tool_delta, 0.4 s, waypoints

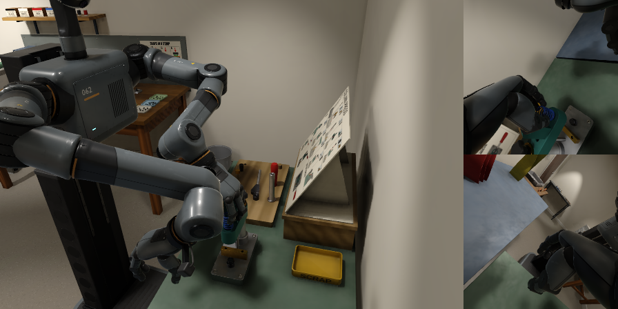R -180 571 511, -4 99 14, -97 -7 22, 56, tips 17 10 123, 27 83 125, 6 83 125, -13 40 67. L -34 542 665, 10 99 11, -79 1 62, 18, tips 17 -28 123, 25 -62 124, 6 -63 124, -13 -42 57. Base. Camera 742, -2 48 87, 100 4 0

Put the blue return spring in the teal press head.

R500500500500500500501t500500500i500500500m500501500r500500500 L501500502500500500486t500495499i500502500m500502499r500499499 B500500500
